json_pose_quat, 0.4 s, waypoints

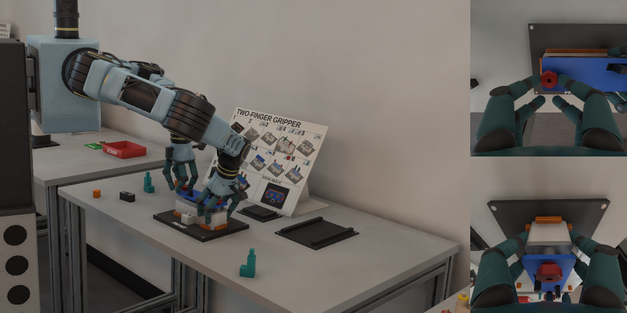R 407 -190 869, -10 33 -94, -95 -30 0, 52, tips 18 -33 131, 19 35 131, -19 35 131, -19 -33 131. L 349 -68 917, 0 0 -100, 30 -95 0, 22, tips 19 20 130, 19 -19 130, -19 -13 129, -19 14 129. Base. Camera -195 -1597 1422, 41 88 -25, 91 -42 4
{"right": {"position": [0.407, -0.190, 0.869], "rotation": [0.103, -0.794, 0.583, 0.140], "gripper": 0.052, "thumb": [0.018, -0.033, 0.131], "index": [0.019, 0.035, 0.131], "middle": [-0.019, 0.035, 0.131], "ring": [-0.019, -0.033, 0.131]}, "left": {"position": [0.349, -0.068, 0.917], "rotation": [0.001, -0.988, -0.152, 0.000], "gripper": 0.022, "thumb": [0.019, 0.020, 0.130], "index": [0.019, -0.019, 0.130], "middle": [-0.019, -0.013, 0.129], "ring": [-0.019, 0.014, 0.129]}, "base": [0.000, 0.000, 0.000]}

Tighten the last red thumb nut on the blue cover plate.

{"right": {"rotation": [0.103, -0.794, 0.582, 0.140], "gripper": 0.037, "thumb": [0.018, -0.014, 0.127], "index": [0.020, 0.004, 0.122], "middle": [-0.018, 0.004, 0.122], "ring": [-0.018, -0.003, 0.122]}, "left": {"position": [0.351, -0.054, 0.917], "rotation": [0.002, -0.973, 0.230, 0.000], "gripper": 0.005, "thumb": [0.019, -0.004, 0.120], "index": [0.019, 0.015, 0.111], "middle": [-0.019, 0.018, 0.110], "ring": [-0.019, -0.016, 0.111]}}
